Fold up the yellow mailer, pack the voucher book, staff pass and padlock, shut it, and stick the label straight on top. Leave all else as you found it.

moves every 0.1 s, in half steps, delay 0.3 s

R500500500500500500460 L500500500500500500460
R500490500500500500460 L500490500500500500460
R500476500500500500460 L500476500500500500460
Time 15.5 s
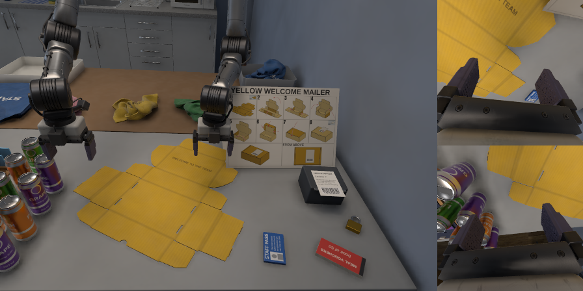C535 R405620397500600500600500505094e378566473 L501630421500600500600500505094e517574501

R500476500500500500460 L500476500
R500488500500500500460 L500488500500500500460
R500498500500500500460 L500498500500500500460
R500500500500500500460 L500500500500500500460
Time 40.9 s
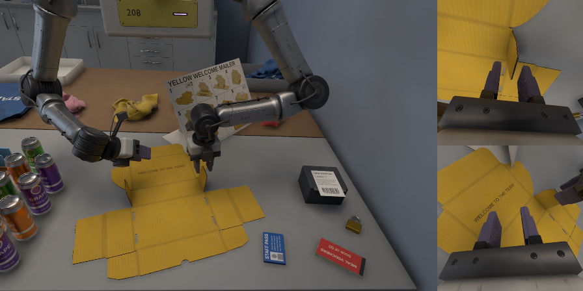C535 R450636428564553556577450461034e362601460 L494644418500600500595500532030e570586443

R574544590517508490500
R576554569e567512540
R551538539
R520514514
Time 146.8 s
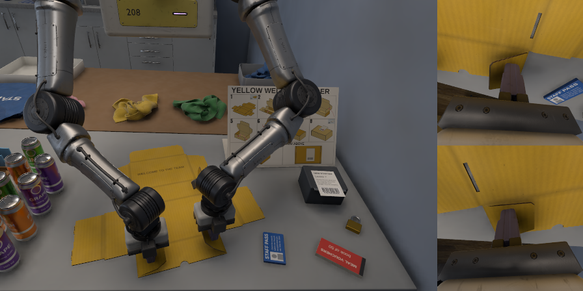C535 R463663351500600500595500532000e403588397 L502658364500600500595500532000e555582420

R468436524500476500500 L512472504e527484500
R498472548500452500500 L529442508
R519492563502438501500 L551416504
R519496563502436501500 L558412495500504500514
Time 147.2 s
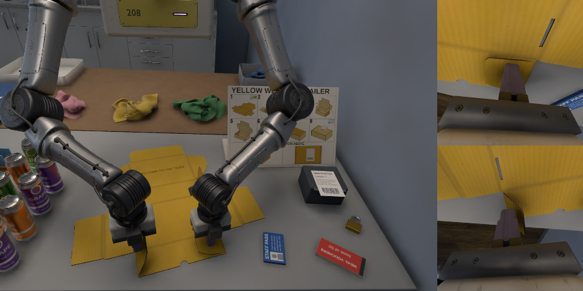C535 R454646351500600499594500534000e386585395 L501662364500600500595500532000e554583420

R515498562500438500500 L531438470500526500500
R516502563500438500540 L499472450502548501500
R513512564500436500540 L477492439502560501500
R511520560500438500540 L475496438500562500523
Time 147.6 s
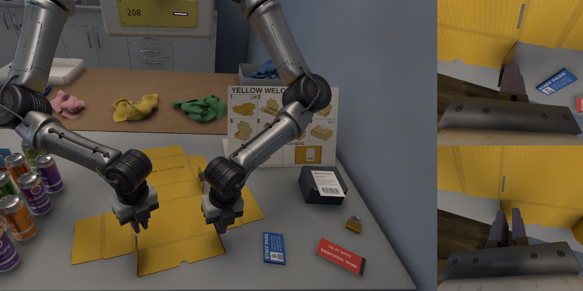C535 R457644363500600500572500570019e383584395 L510646364500600499595500530000e565575420

R512530563502438501540 L476502444498564499500
R513536564502438501535e507502500 L472508450500564500500e452482453
R512540565500438500500e507502500 L466516461500562500500
R512540563501438498500 L459522468500562500500
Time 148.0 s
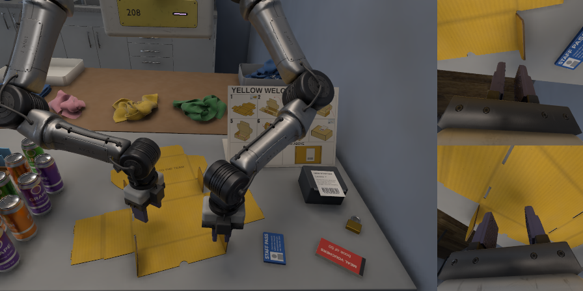C535 R460647376500600499534501594055e382585396 L507644352499600500599501488028e556572410

R511538564501438498500 L455530477500562500500
R510536561500442500500 L452532481498564499500
R506522539500462500500 L454534482498564499500
R503508512 L454534482500562500500
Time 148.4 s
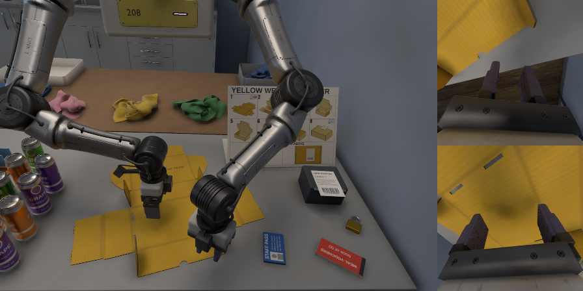C535 R462655389500600500490500600086e385586397 L499648344500600501584501446034e545571403

L454534479500562500500
L455530480499558502500
L473520490500538500500
L490508497
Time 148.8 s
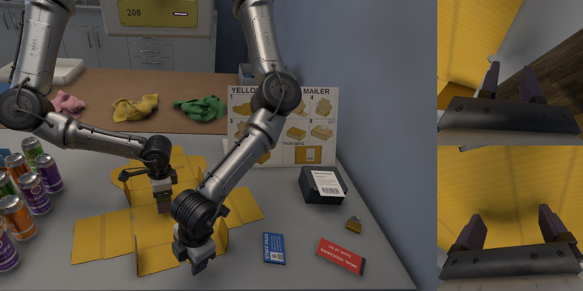C535 R464659396500600500468500595086e386587397 L491654341500600501557501418034e534571400

R502500501 L500500500498502499500
hold
hold
hold
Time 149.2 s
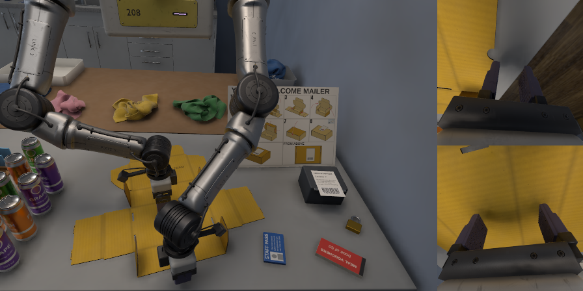C535 R464659395500600500468500595086e386587397 L485658338500600501532501405034e523572398

hold
R501520498 L501520498
R502538497 L501536498
R500540500 L498538503
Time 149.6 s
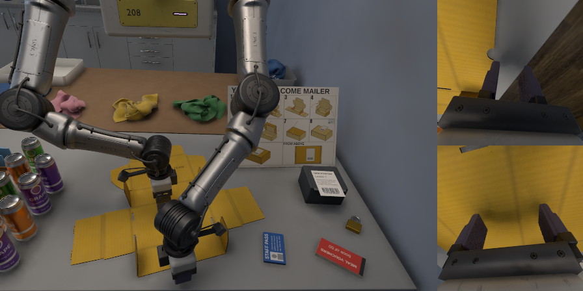C535 R464659395500600500469500595086e386587397 L485658338500600500532500405034e523572398

R500526500 L497526508
L495514514
L496506519
L496502519
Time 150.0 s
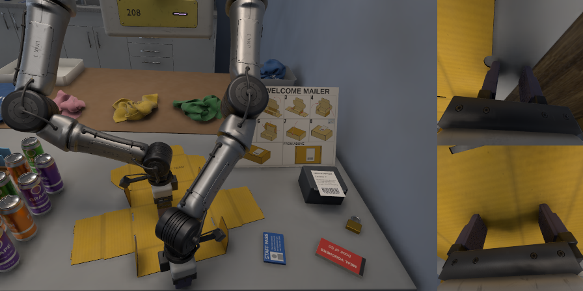C535 R464664395500600500469500595086e388588399 L484665339500600500532500405034e516574400

hold
R501502506 L502502501500500500500
hold
hold
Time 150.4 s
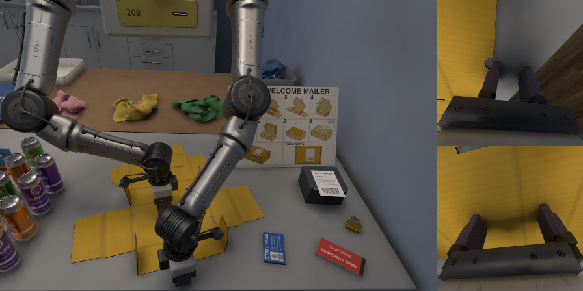C535 R464664395500600500469500595085e388588399 L484665341500600499533499405033e520575401

hold
hold
R500504497 L503502500
R500508497 L502504501
R500510497 L499504509
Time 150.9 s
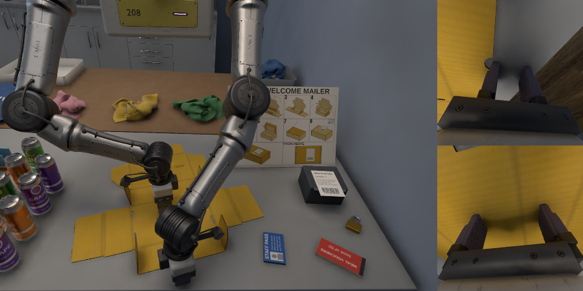C535 R464664396500600500468500595086e388588399 L484665341500600500532500405034e519575400

L497504515500502500500
L497504515
R500510497500500500500 L498502513
L498496513
L497488515
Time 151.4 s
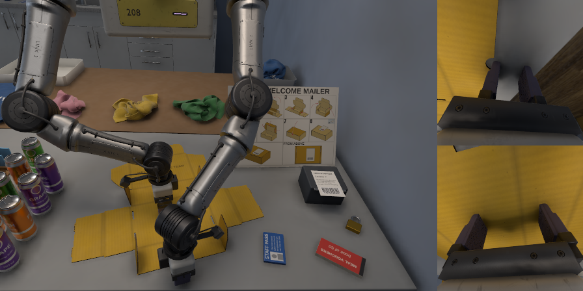C535 R464664396500600500468500595086e388588399 L484665341500600499532499405033e520575401

L496478517
L494472518
L493468520
L493464520
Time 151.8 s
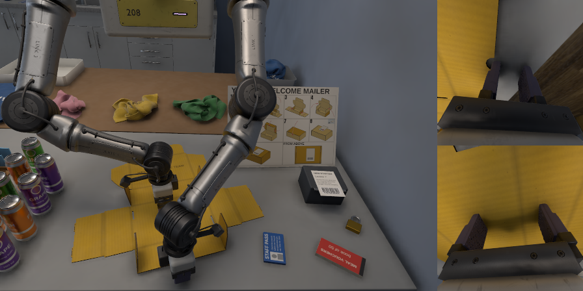C535 R464664396500600500468500595085e388589399 L484662341501600498532498405033e524575401

L496458517
L495460514
L493488520512500504500
L493524527520500507500
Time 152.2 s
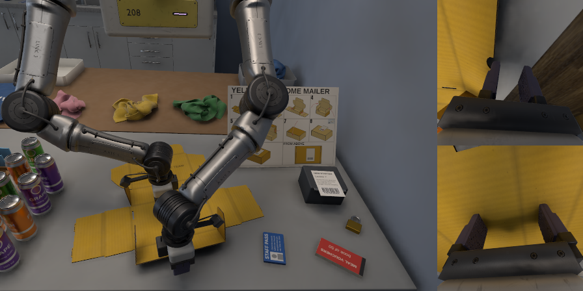C535 R464664396500600500468500595085e388588399 L483655343501600498532498405034e531573400

L491554530524500507500
L494560523521500508500
L492544521514500505500
L494518523
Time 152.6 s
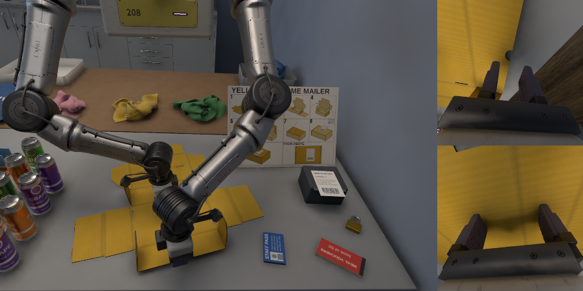C535 R464664396500600500468500595085e388588399 L482658348497599510532510406034e528575401

L496492519
L498476516e534492497
L495466521
L493460527498500499465
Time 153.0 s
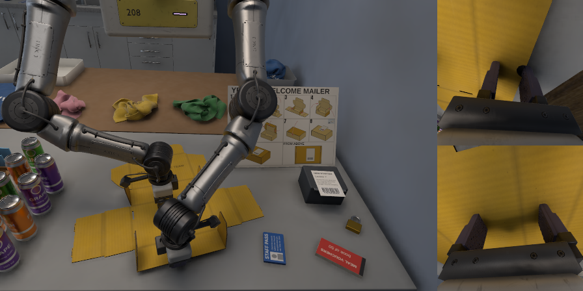C535 R464664396500600500468500595085e388588399 L480663352495599515531516406035e523577403

L490460537495500497500
L487464545492500497500
L486478547490500497500
L487494545488500496500
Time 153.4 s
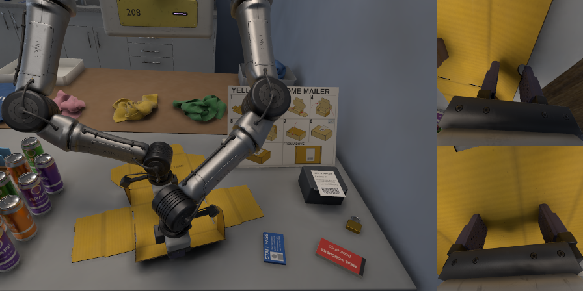C535 R464664396500600500468500595085e388588399 L479654356496599512532513406035e534575402

L489504536486500495500
L493508524487502493500
L497508515492502497500
L499506504
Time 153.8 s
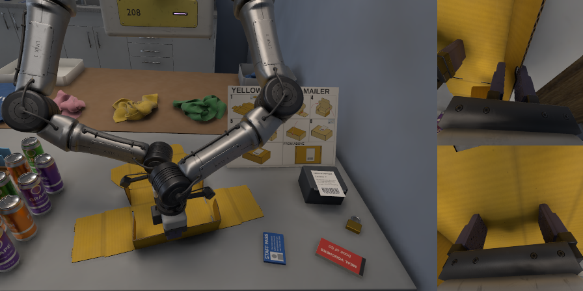C535 R464664396500600500468500595085e388588399 L477651362498600504532504405014e539575404

L502506501
hold
hold
R477482523
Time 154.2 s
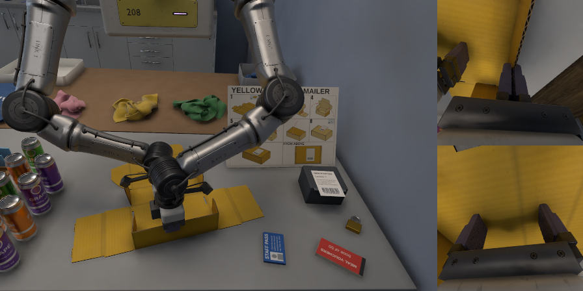C535 R464664396500600500468500595085e388588399 L476651364500600500532500405003e540576405

R453456542
R427452541
R413468519
R398486498
R397494486
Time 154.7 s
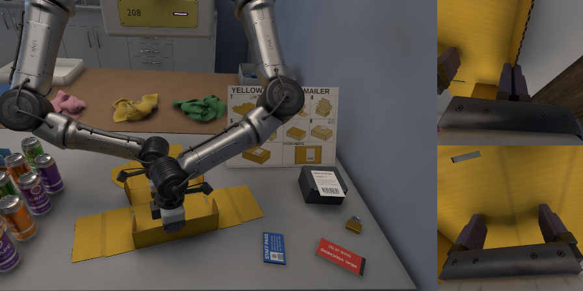C535 R460660400500600500468500595086e382588399 L476651364500600500532500405003e540576405

R439492471
R487484459
R517474453
R519468450
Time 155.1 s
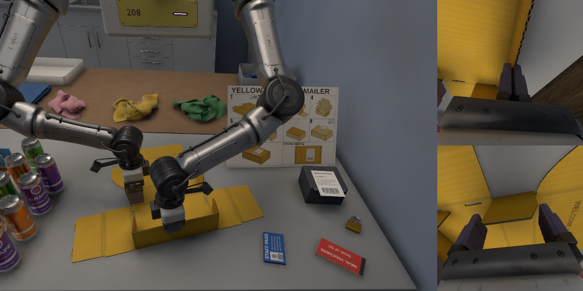C535 R438656400500600500469500595086e361580401 L476651364500600500532500405003e541576405

R518466447
R520470445e518480468
R521478444
R520486445
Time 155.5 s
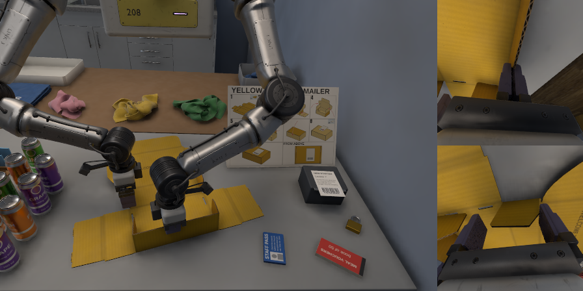C535 R439651393500600501468499595087e362578398 L477651363501600498534498406003e541576405

R516496450
R514504456
R511510464
R511514471
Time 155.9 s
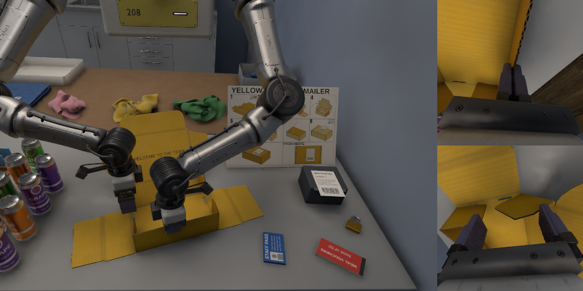C535 R443646383500600502469498595086e366575392 L477651363501600498534498406003e541576405

R508520479
R504524488497498500494 L497506508503506500513
R499522502
R496518512
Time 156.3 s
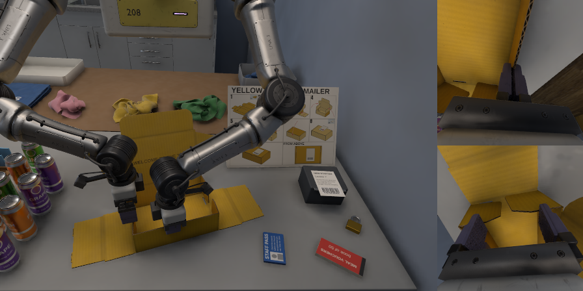C535 R446646375500600501468499595086e370574390 L477651363500600499534499406003e540576405

hold
L499500512500504500495
L505466513500508500500
R497516510498500499500 L518430516500516500500
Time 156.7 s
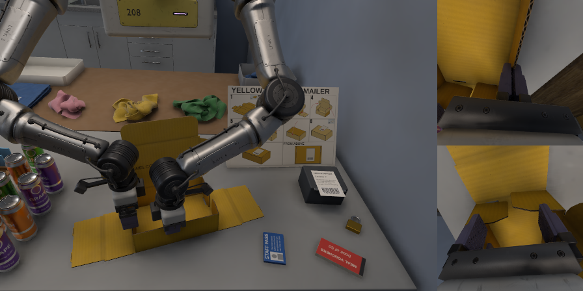C535 R446647373499600501468498595081e371574389 L476651363500600499534499406003e540576405

L545440530500534500500e568460497
L572474547501554498500
L591496565503568500500
L590500560502570501500
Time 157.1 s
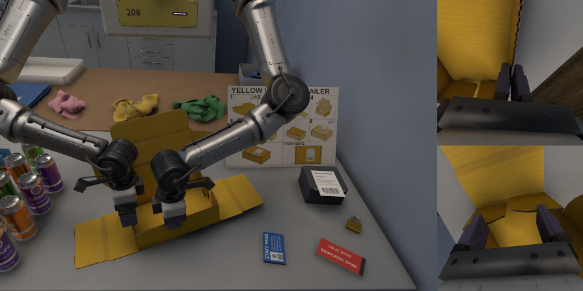C535 R446647375500600501467499594079e371575390 L478643365500600498527498404005e548571405

L590504557501566498500
L592504556501568498500
L592504556501568498500
L591508558498564499500
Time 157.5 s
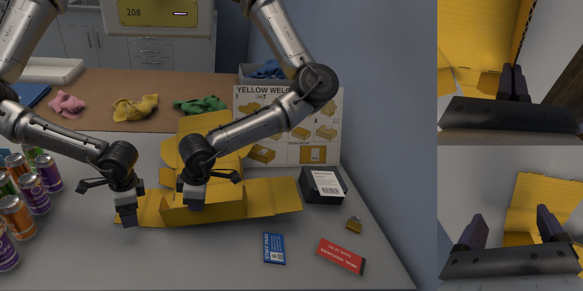C535 R446649375500600500468500595080e371575390 L493642375499600499490499401003e562567409

L590514557498564499500
L591526558498562499500e557466544
L591540558500560497500
L590558560496558495500
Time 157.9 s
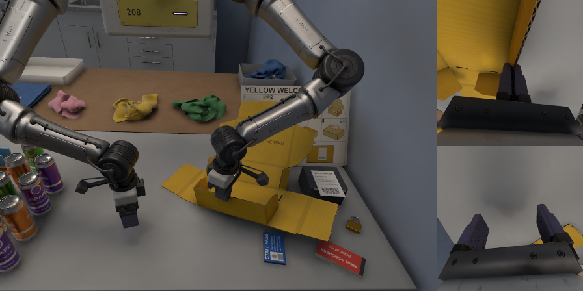C535 R446649374500600500468500595080e371575390 L514643389499600500441499419003e581557420

L591570562497560493500
L596574566497558493500
L578568556501542491500
R499502504 L498502503500500500500
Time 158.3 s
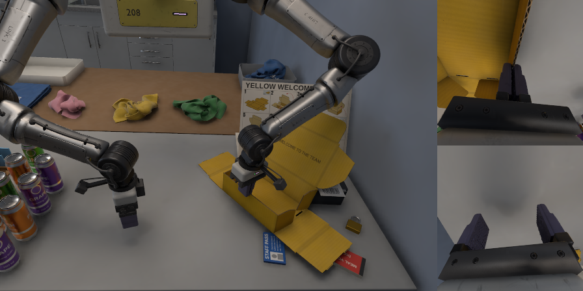C535 R445649374500600500468500595080e371575390 L529649398496600499415496447005e590552429

hold
hold
R503498502
hold
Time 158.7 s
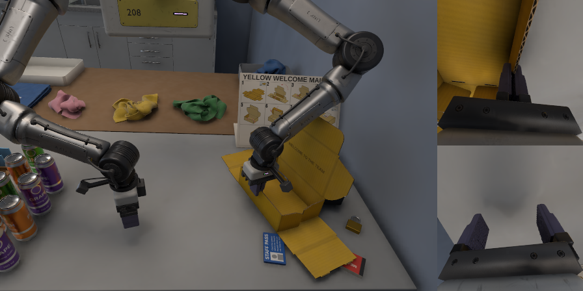C535 R445649374500600500468500595080e371575390 L535652402497600499410497457003e592552431

R498498499500500500506 L501500498
R484486488 L495488497502498497500
R466468478 L487474493
R453456469 L475470487501498496500
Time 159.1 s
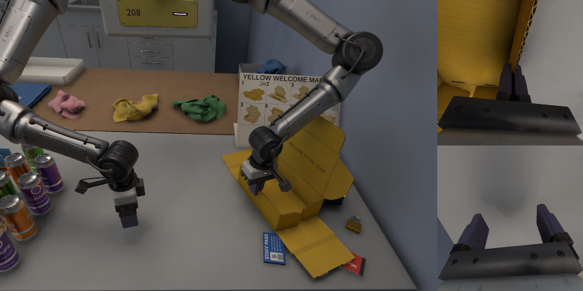C535 R445649374500600500468500595080e370575390 L535652402498600499409498458003e591552430

R450454470 L465478487
R452456471 L450486484
R452456471 L440488481
R452456471 L438490480
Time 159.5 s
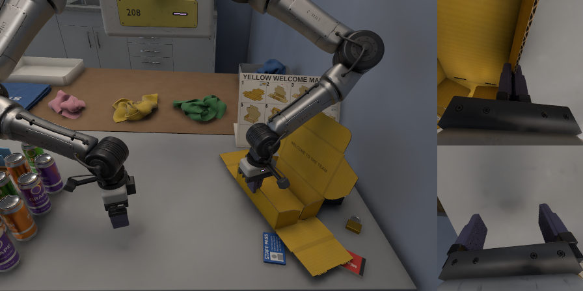C535 R440644370500600500468500595086e365571389 L533648401500600500410500457003e591551429

R453458469 L444494482
R470472481 L447496484
L448494483
R500500500 L467496488
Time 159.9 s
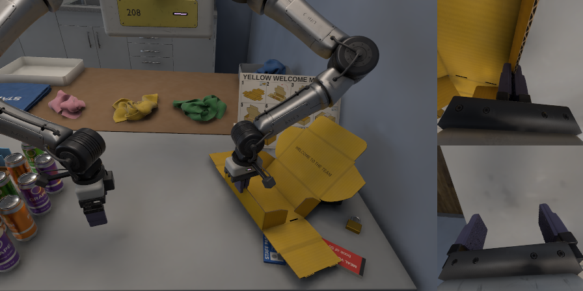C535 R430634364500600500468500595086e356564389 L521645398501600500410501457003e585554422

L486498495
hold
hold
hold
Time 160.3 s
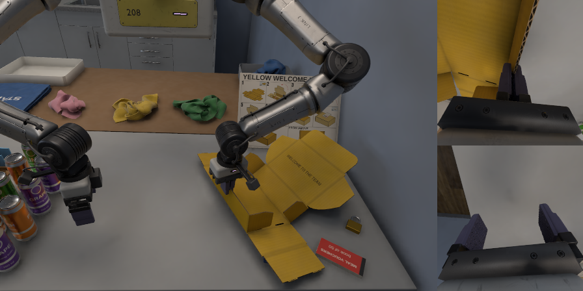C535 R426631362500600500468500595086e353561389 L512644395501600501410501457003e579556416

hold
L500502500
L500502497
hold
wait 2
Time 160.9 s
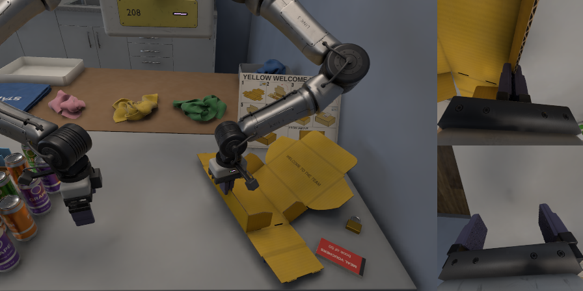C535 R426631362500600500468500595086e353561389 L512644395500600501410501457003e578557416

R494502523 L469500488499498502500
R487504545 L439500476499496502500
R481506558 L418500471500496500500
R480506555 L421502470500496500500e437516457
R485506556 L427500472499496502500
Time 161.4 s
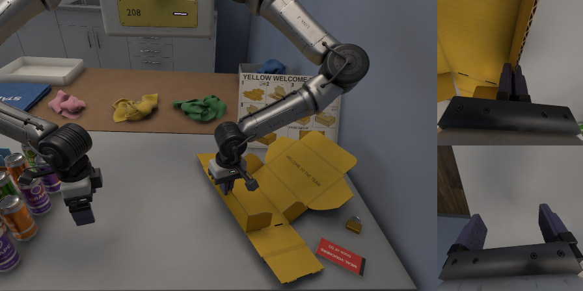C535 R426631365500600500468500595086e351561391 L508644393500600501410500456003e574558413

R485508556 L425500471499496502500
R484508557 L422500471499496502500
R484506553 L422502471499496502500
R491502533 L426502469499492502500
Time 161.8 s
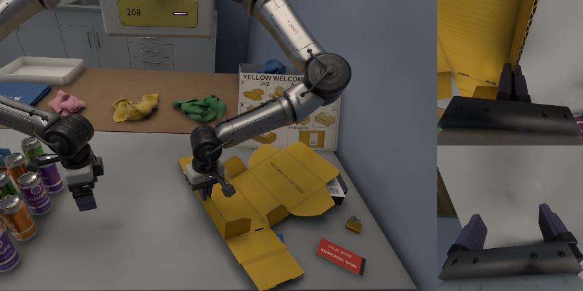C535 R422632375500600500468500595086e347562395 L494644387501600501411501454003e564561406

L428504466497488500500
R500500500 L429504462497482500500
L430506460497478500500
L435506461497476500500
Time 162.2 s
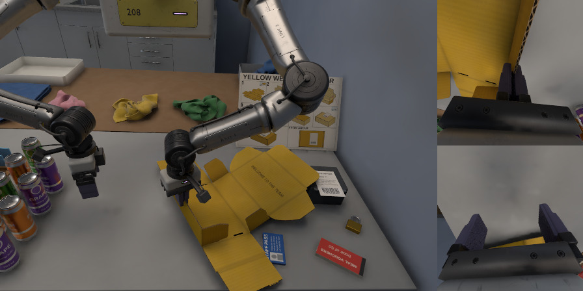C535 R420633385500600500468500595086e343563399 L479644382500600502413501450003e550565401

L441506463497474500500
L451506465498472499500
L463508469498472499500
L477506471497468500500
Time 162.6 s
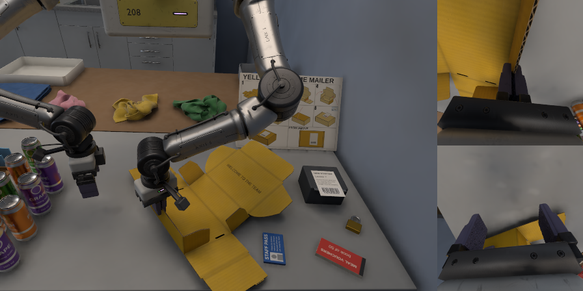C535 R419633385500600500468500595086e343563399 L464645374500600501421501438003e536568398

R500500500 L487506473497464500500
L497508476497462500500
L504508481497464500500e493502500
L512508484498462499500
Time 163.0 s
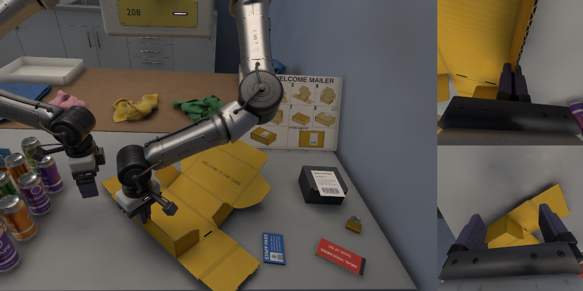C535 R419633385500600500468500595086e343563399 L456647366500600501438501421003e525571398

L518506486498462499500
L520506490498462499500
L525506493498462499500
L528506495498462499500
